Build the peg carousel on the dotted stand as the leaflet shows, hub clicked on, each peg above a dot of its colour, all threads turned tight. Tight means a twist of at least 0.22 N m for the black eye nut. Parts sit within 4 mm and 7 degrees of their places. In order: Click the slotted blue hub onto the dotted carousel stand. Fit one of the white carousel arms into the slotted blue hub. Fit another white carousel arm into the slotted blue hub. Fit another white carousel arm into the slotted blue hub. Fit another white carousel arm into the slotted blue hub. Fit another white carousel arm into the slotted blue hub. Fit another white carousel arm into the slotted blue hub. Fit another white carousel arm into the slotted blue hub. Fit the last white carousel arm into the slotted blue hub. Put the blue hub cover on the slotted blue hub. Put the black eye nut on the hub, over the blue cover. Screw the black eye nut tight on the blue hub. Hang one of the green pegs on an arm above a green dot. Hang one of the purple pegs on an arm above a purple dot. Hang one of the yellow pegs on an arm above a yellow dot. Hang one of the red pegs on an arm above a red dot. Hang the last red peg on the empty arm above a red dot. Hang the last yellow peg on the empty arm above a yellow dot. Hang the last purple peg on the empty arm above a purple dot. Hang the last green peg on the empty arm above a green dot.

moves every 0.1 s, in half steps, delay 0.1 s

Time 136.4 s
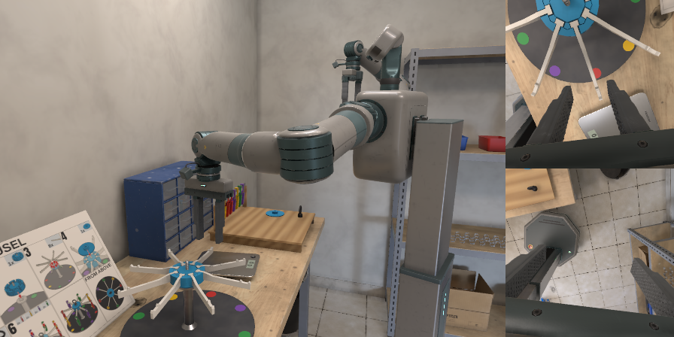C511 R615508666500600500563500578128e683480698 L470595481499600499410500544052e523523415

L547516638502516500500
L547516638502516500500
L549516637502516500500
L549516635502516500500
L549514635502516500500e393466619
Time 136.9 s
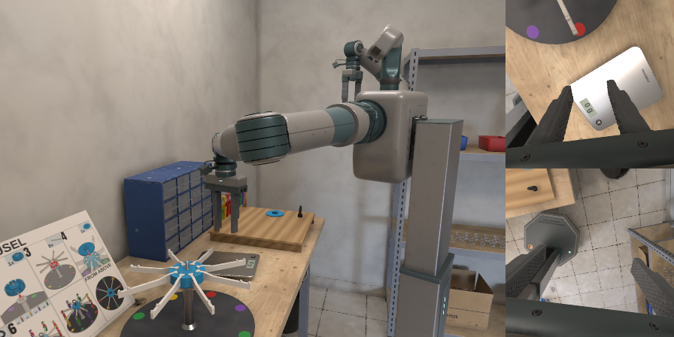C511 R615508666500600500563500578128e683480698 L479599509499600499416500554052e502517429

L547514638504518499500e395466632
L547514638504524499500
L549516635502530498500
L551516635502534498500
L551516635502536500500e431490666
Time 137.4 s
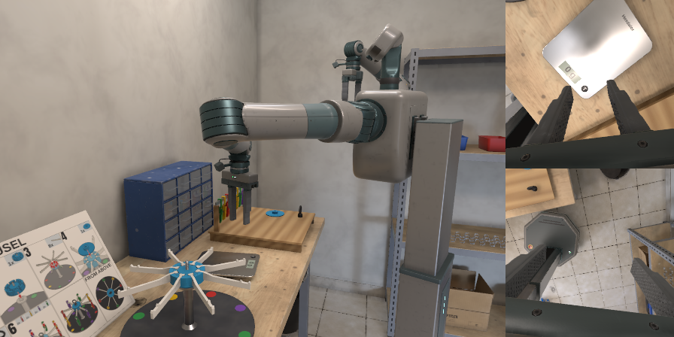C511 R615508666500600500563500578128e683480698 L488602538500600499425500566052e481510457

L551514635502538500500e443494668
L550514633502536500500e456498672
L550514633502532500500e468502669
L551514635502528500500e477502665
L550516633502524500500
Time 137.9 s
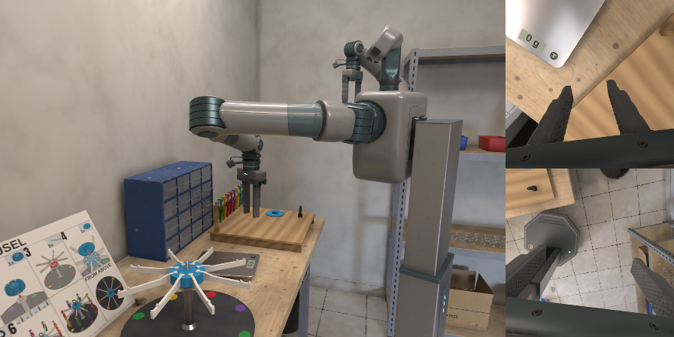C511 R615508666500600500563500578128e683480698 L498605566500600499444501583052e469509492

L548514633502520500500
L550516633502516500500
L548514633502514500500e519514651
L550516633502510500500
L548514633
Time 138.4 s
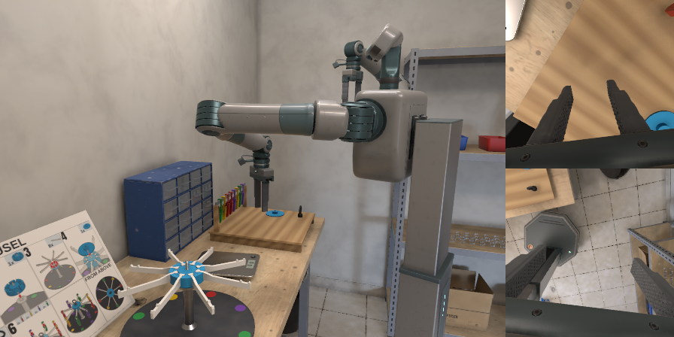C511 R615508666500600500563500578128e683480698 L508609594500600499457501590052e469512526

L548514633
L548514633e548522629
L548516631502498502500e555522628
L547516625502494502500e557522615
L543520614502492502500
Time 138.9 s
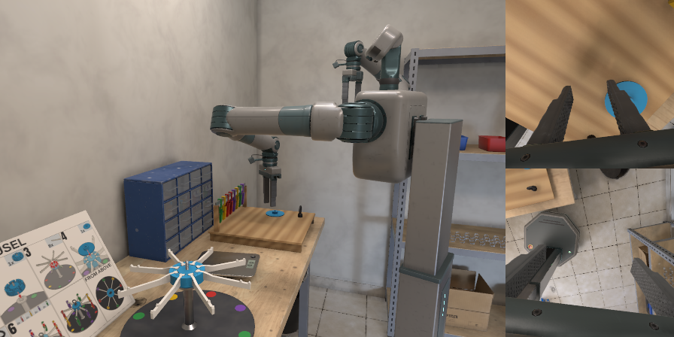C511 R615508666500600500563500578128e683480698 L518613623500600499459501591052e477516554

L534526591502492500500
L522534561502494500500
L510532533
hold
L500508502
